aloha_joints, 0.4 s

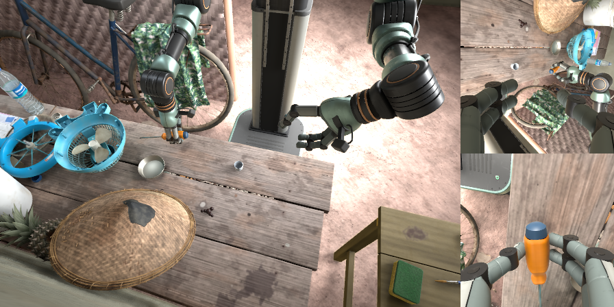R joints -1 1 83 1 -82 -13, 402 -244 767, -1 0 -100, 98 22 -1, 24, tips 0 -21 145, 12 20 146, -12 20 147. L joints 13 11 96 58 -102 104, 481 136 1004, 0 -71 -71, 0 -71 71, 49, tips 0 34 145, 12 -32 146, -12 -33 146. Torso joints 848. Camera 856 131 1497, -49 -21 -85, -28 96 -7
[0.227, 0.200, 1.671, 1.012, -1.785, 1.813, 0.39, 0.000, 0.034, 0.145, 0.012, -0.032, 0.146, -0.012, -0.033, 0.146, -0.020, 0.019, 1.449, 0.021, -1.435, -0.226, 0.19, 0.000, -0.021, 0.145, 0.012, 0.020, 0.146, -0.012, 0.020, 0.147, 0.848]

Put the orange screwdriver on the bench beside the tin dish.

[0.226, 0.200, 1.671, 1.012, -1.785, 1.814, 0.39, 0.000, 0.034, 0.145, 0.012, -0.033, 0.146, -0.012, -0.034, 0.146, -0.008, 0.022, 1.376, 0.025, -1.370, -0.227, 0.08, 0.000, -0.008, 0.140, 0.012, 0.010, 0.144, -0.012, 0.009, 0.143, 0.848]
